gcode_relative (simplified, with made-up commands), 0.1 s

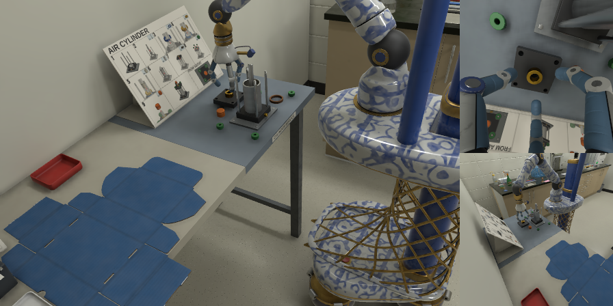R 557 94 898, -2 0 -100, 22 98 0, 63, tips 0 -39 146, 35 20 147, -34 20 146. Base. Camera -215 1106 1580, 49 -62 -61, -82 -56 -10

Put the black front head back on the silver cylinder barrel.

G91 G1 X0.7 Y0.2 Z-10.9
